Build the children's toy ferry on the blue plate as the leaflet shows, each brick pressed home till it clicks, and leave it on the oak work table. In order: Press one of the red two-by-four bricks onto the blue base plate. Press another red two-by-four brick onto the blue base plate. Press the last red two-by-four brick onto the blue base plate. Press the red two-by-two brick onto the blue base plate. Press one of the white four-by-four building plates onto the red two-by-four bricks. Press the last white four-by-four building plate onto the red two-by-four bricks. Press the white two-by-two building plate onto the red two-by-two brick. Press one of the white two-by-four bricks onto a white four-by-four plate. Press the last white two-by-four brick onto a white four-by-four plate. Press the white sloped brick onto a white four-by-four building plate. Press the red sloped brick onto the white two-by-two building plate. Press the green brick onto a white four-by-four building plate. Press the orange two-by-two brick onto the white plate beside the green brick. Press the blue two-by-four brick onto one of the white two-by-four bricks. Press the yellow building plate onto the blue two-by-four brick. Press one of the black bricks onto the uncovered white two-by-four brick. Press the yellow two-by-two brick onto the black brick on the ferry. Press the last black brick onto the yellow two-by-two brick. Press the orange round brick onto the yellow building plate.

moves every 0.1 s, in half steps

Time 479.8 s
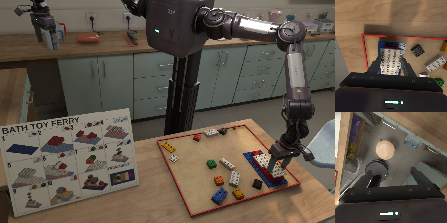C535 R369607519500600500420500560110e405521584 L623680420500600500405500470057e618563479

hold
hold
L500498502
hold
L500500502
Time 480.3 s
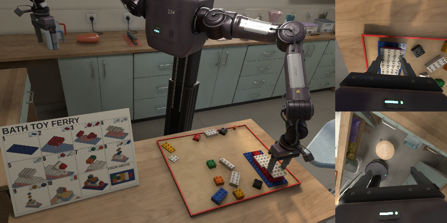C535 R369607519500600500420500560110e405521584 L623681420500600500405500469057e618563479

L500506502
L500512504
L498510506
L497506508
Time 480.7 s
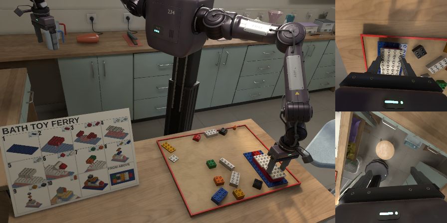C535 R369607519500600500420500560110e405521584 L623683421500600500405500469057e618564478

L498504506
L500506504
L500514504
L500524504
